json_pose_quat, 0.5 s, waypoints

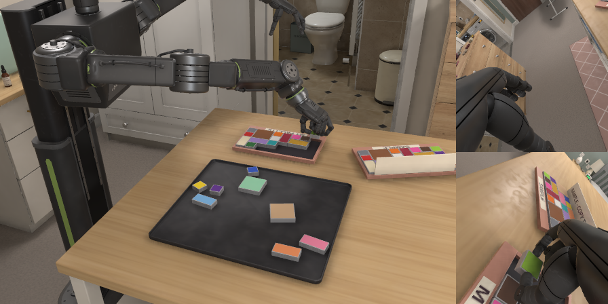R 662 52 882, 0 -1 -100, 98 -18 0, 13, tips 14 21 90, 15 57 91, 5 38 53, -9 35 47, -18 35 43. L 539 359 1092, 0 0 -100, -98 -20 0, 81, tips 13 10 103, 18 -89 104, 3 -90 105, -11 -90 102, -24 -88 86. Base. Camera 704 -1089 1496, -22 83 -50, 97 23 -5
{"right": {"position": [0.662, 0.052, 0.882], "rotation": [0.002, 0.768, 0.640, -0.002], "gripper": 0.013, "thumb": [0.014, 0.021, 0.090], "index": [0.015, 0.057, 0.091], "middle": [0.005, 0.038, 0.053], "ring": [-0.009, 0.035, 0.047], "little": [-0.018, 0.035, 0.043]}, "left": {"position": [0.539, 0.359, 1.092], "rotation": [0.001, -0.775, 0.632, 0.002], "gripper": 0.081, "thumb": [0.013, 0.010, 0.103], "index": [0.018, -0.089, 0.104], "middle": [0.003, -0.090, 0.105], "ring": [-0.011, -0.090, 0.102], "little": [-0.024, -0.088, 0.086]}, "base": [0.000, 0.000, 0.000]}

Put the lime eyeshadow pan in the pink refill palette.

{"right": {"position": [0.660, 0.051, 0.867], "gripper": 0.000, "thumb": [0.015, 0.028, 0.088], "index": [0.016, 0.050, 0.089]}, "left": {"position": [0.539, 0.359, 1.091]}}
